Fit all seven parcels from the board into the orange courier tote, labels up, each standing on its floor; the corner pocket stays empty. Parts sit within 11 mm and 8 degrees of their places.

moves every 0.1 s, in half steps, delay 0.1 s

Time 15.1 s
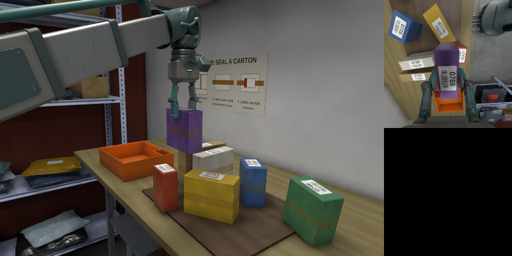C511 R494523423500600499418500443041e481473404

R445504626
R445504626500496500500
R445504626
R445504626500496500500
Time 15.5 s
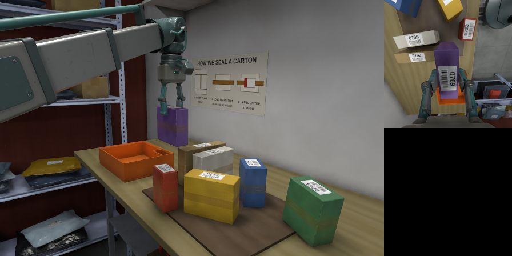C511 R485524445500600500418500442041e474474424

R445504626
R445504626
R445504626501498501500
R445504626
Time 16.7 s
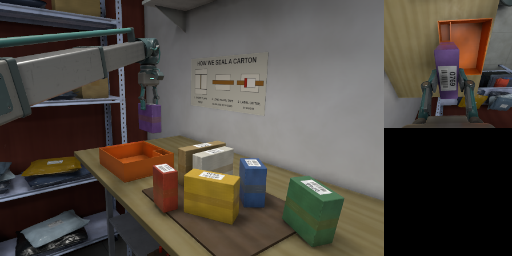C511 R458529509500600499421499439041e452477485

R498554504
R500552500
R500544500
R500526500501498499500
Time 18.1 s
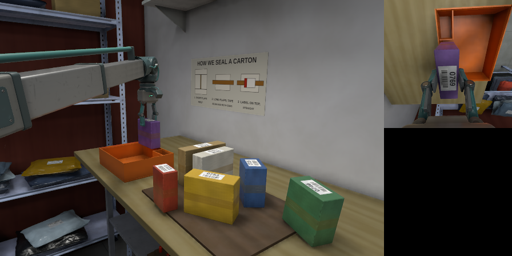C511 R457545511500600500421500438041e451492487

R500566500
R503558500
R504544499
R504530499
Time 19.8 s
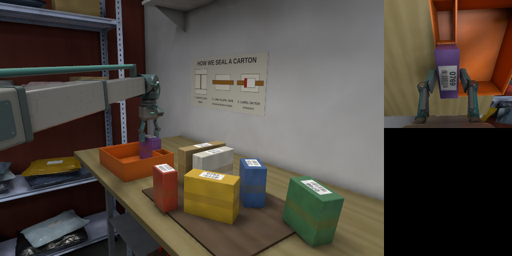C511 R457562511500600500421500439052e452507487

R503406494
R521398475
R547422445501504501500
R572456419501506501500
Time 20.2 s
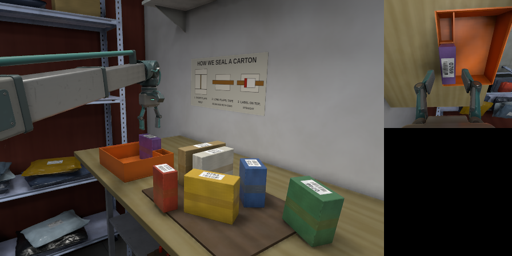C511 R458549510500600500421500439060e452495486

R585482404503508503500
R589494397503508500500
R591500395503508500500
R591500395501508501500
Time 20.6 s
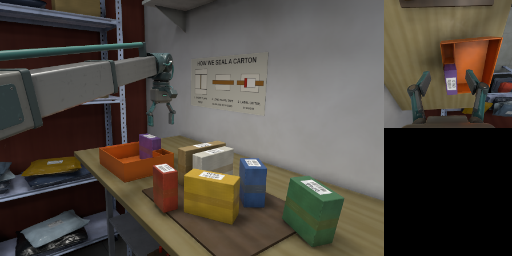C511 R472543494499600501418500442076e465490470

R592500397501508501500
R592500397501508501500
R591500395501508501500
R591500395501508501500
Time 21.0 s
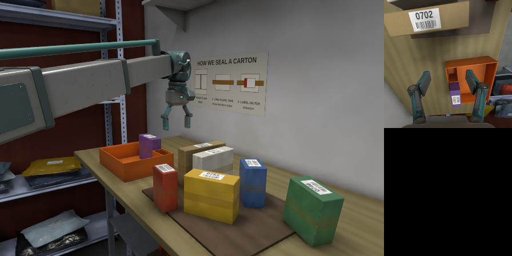C511 R490543474498600503415500447076e479490452

R591500395501508501500
R589500397503508500500
R589500397503508500500
R591500395501508501500
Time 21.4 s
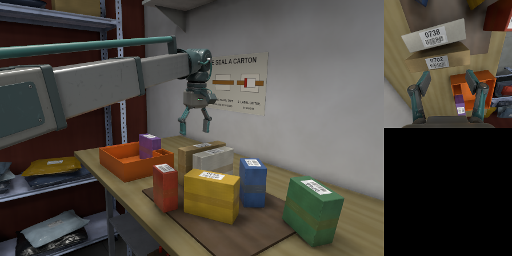C511 R506543455497600505413500451076e493490434

R592500397501508501500
R592500397501508501500
R591500395501508501500
R591500395500506500500
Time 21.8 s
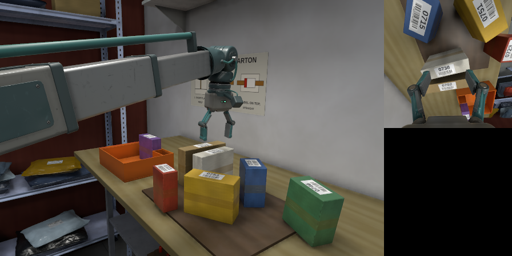C511 R522543437496600506411499455076e507491417

R591500395500508500500
R592500397501508501500
R591500395501508501500
R591500395501508501500
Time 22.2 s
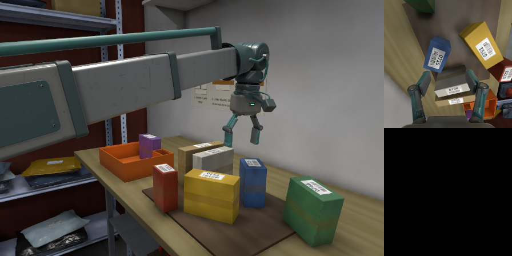C511 R538543419495600507409499459076e521491400

R589500397501508501500
R591500398501508501500
R592500397501508501500
R589500397501508501500
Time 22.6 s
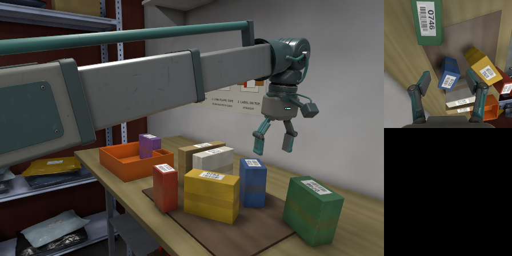C511 R554543401495599509407498463076e535491383

R587502399501508501500
R573512415
R553530442500504500500
R529542470
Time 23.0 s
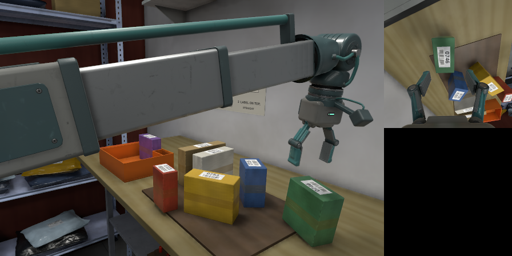C511 R568544384494599510406497467076e549491368

R512548489
R501538499
R499522501
hold
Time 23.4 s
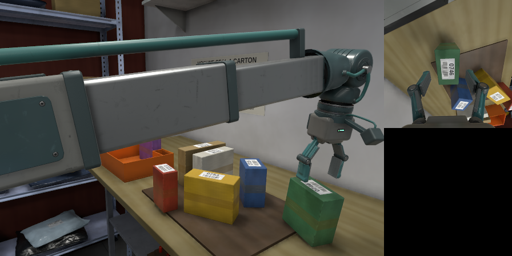C511 R570552382494599510405497468076e552498364

hold
hold
R499510501
R497522503
R498536504
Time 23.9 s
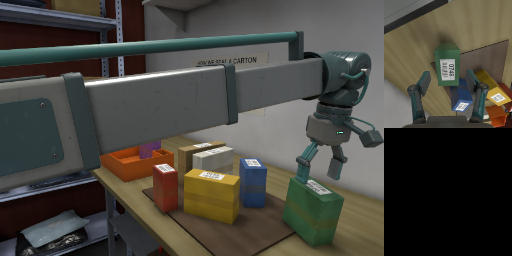C511 R570553382494599510405498468076e552499365

R498544504
R498540504
R497530503
R499516501
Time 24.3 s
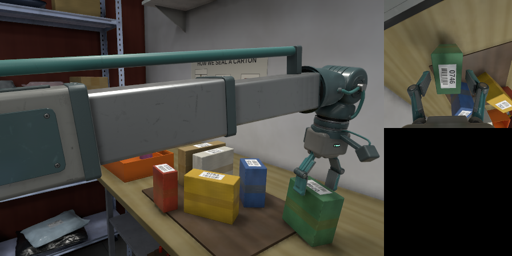C511 R570560383494599510405498468076e551505365

hold
R500502500
R500500500500500500477
hold
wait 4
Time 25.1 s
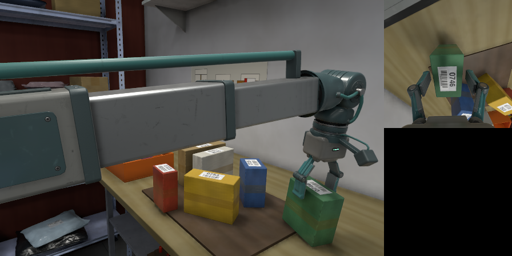C511 R570561383494599510405498468076e551506365

hold
hold
hold
hold
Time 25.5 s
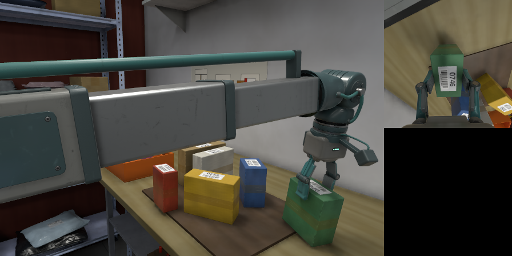C511 R570561383494599510405498468056e551506365

R500498500
R500482500497500500500
R500458500496500498500
R500418500494500497500
R499382499493500496500
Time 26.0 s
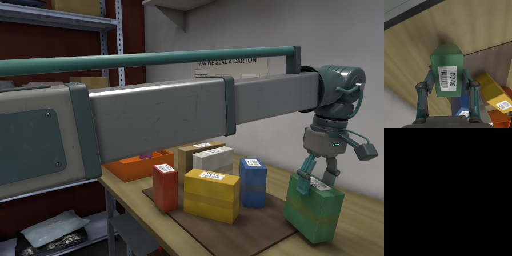C511 R570557383495600508405498468056e551504366

R499362499492500494500
R497358500492500494500
R484368515492494494500
R465384533493486496500
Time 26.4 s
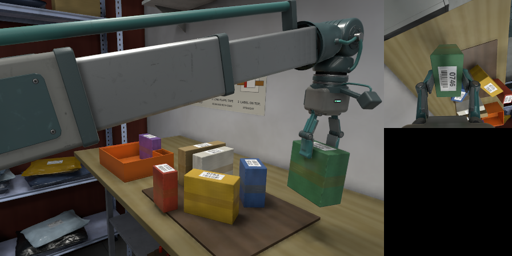C511 R570535383498600503405499468056e550486369

R436420560494474497500
R414456578497464497500
R401484590499458499500
R398496593500458500500
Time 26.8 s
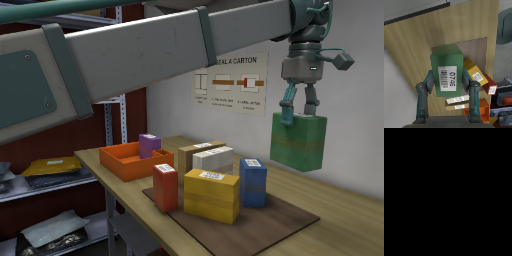C511 R558522393500600500412500453056e541472378

R397498594501458501500
R397496594501458501500
R397496594500458500500
R397496594500458500500
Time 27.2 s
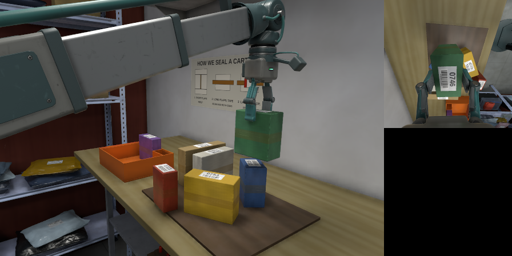C511 R541522410500600500427500432056e525472392

R397496594500456500500
R395496593501456501500
R395496593501458501500
R397496594501458501500
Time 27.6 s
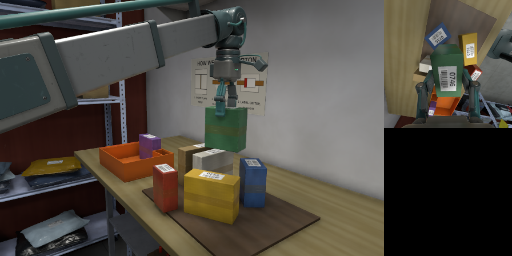C511 R522522427500600500447500415056e509472407

R398498593500458500500
R398498593500456500500
R397496594500458500500
R397496594501458501500
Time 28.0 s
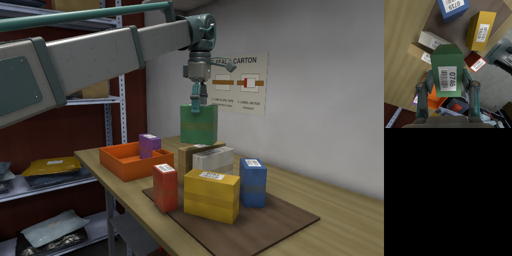C511 R505522443500600499470500404056e493472421

R397496594501458501500
R397496594501456501500
R397496594500456500500
R397496594500458500500
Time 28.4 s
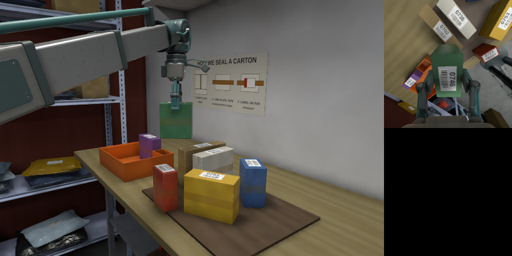C511 R487522460500600500496500400056e478472436

R398496593500458500500
R398496593501458501500
R397496592501458501500
R395496593501458501500
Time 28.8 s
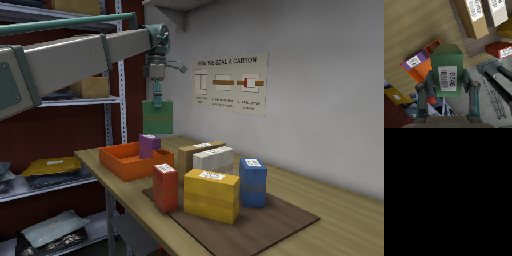C511 R469522476500600500522500402056e463471452

R395496593500458500500
R397496594500458500500
R400496592500458500500
R404500588501460501500
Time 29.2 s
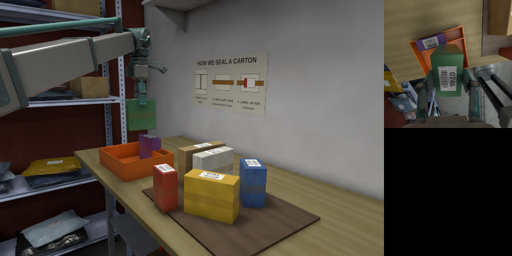C511 R451522493500600499546499411056e447471467

R424514568501468501500
R449530545501478501500
R477540522
R491538508
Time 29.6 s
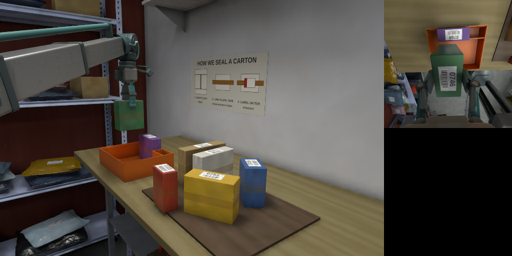C511 R438526504500600500561500421056e435473480

R499526501
R499512499
hold
hold
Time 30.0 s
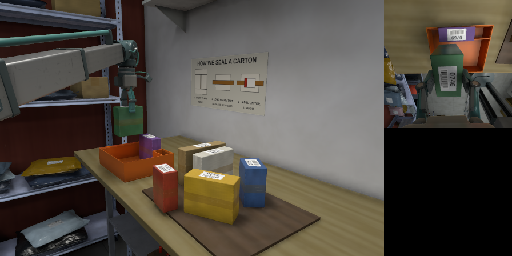C511 R438531505499600500562500421056e434479481

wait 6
R501508499
R501524499501500499500
R501544499
R500556497
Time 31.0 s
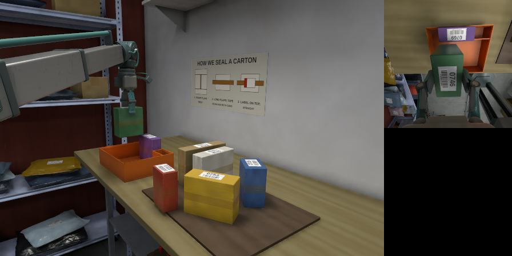C511 R438531505499600500562500421056e434480480

R500562497
R500566497
R500570500
R500576500
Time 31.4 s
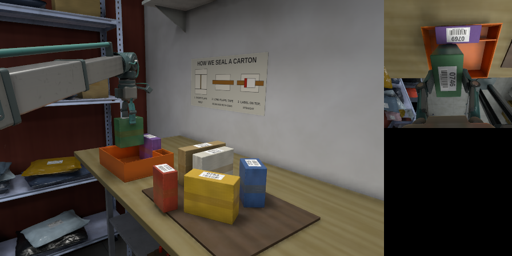C511 R438543504500600501562500421056e434490479

R501572501
R501562501
R503546500
R503530500
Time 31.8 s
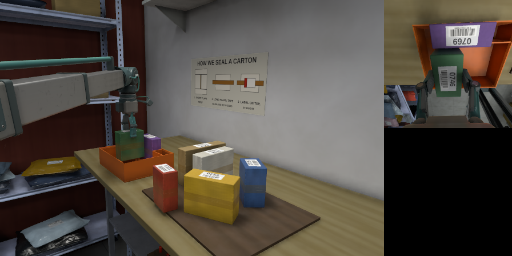C511 R438557505500600501562500421056e434502480

R503516500
hold
hold
hold
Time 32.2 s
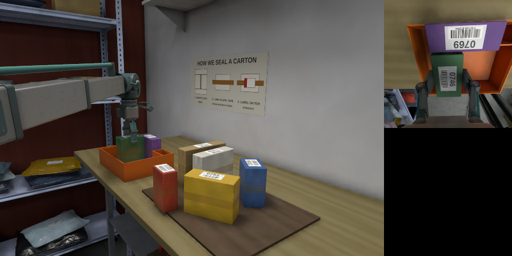C511 R439561505500600500562500421056e434506480

R499500499500500500511
hold
hold
hold
hold
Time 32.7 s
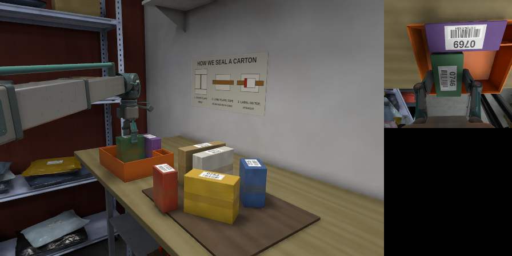C511 R438561505500600500562501421066e435506480

hold
R500490500
R500470500
R504440496500502500509
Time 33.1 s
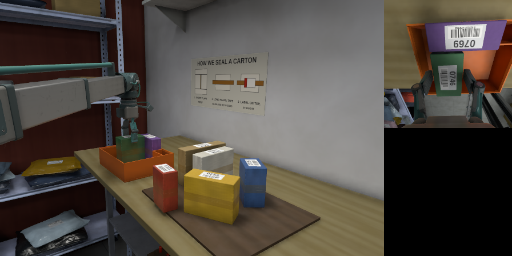C511 R438560505500600500562500421067e434506480

R513412485500506500500
R531412460500512500500
R553438428500522500500
R572472402500530500500
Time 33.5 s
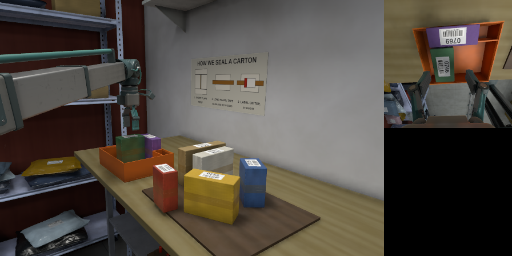C511 R441547501500600501558501419076e436494477

R584492391500534500500
R584500388500534500500
R584500388499536501500
R584500388499536501500
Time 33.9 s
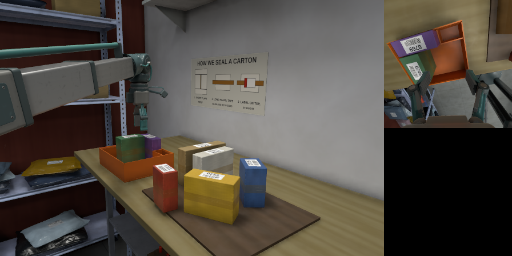C511 R456545482500600501541501409076e448491460

R584500388499536499500
R584500388499534499500
R584500388499534499500
R585500389500534500500
